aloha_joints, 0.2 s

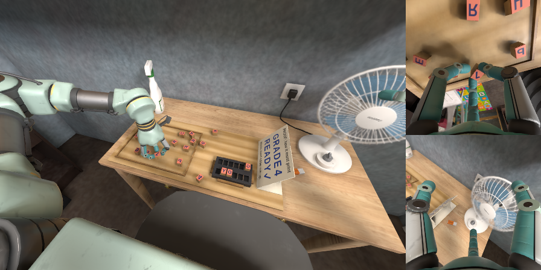R joints 50 73 -1 135 -124 91 -77, 448 -313 388, 84 36 -41, 33 -93 -14, 142, tips 0 -82 147, 71 41 147, -71 41 147. L joints 104 62 -116 124 -119 89 -46, 394 304 57, 0 0 -100, 16 -99 0, 21, tips 0 20 147, 13 -8 145, -18 -12 146. Torso joints 269. Base. Head 16 47. Camera 101 23 545, 66 19 -73, 28 -96 0
[1.809, 1.074, -2.022, 2.163, -2.072, 1.555, -0.800, 0.15, 0.000, 0.020, 0.147, 0.013, -0.008, 0.145, -0.018, -0.012, 0.146, 0.865, 1.279, -0.015, 2.350, -2.158, 1.582, -1.345, 1.00, 0.000, -0.082, 0.147, 0.071, 0.041, 0.147, -0.071, 0.041, 0.147, 0.269, 0.000, 0.000, 0.000, 0.285, 0.815]

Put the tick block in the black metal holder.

[1.807, 0.974, -1.947, 2.199, -2.050, 1.608, -0.542, 0.04, 0.000, 0.017, 0.145, 0.013, -0.008, 0.145, -0.015, -0.008, 0.144, 0.864, 1.279, -0.016, 2.349, -2.158, 1.581, -1.346, 1.00, 0.000, -0.082, 0.147, 0.071, 0.041, 0.147, -0.071, 0.041, 0.147, 0.269, 0.000, 0.000, 0.000, 0.284, 0.815]
